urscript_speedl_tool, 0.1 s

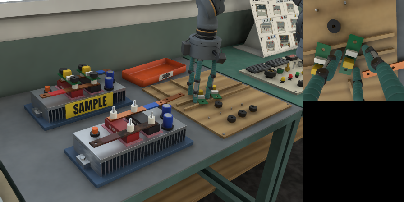R 184 465 987, 0 100 -1, -36 -1 -93, 53. Camera 494, 3 45 89, 100 -6 0

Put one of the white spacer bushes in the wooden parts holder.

speedl(in_tool([-0.013, 0.061, -0.155, -0.01, 0.01, -0.17]), a=5)
rq_move(150)
